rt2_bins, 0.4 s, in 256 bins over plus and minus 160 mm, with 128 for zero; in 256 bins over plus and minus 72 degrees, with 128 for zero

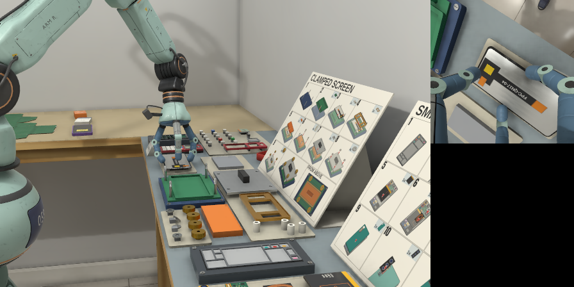R 409 207 34, 0 -34 -94, 0 94 -34, 70, tips 0 -41 147, 38 21 147, -38 22 147. Base. Camera 250 -1191 410, 18 95 -24, 98 -19 -1

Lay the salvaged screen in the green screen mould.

0 128 128 128 128 128 128 149 128 134 128 129 129 128 129 127 128 128 128 128
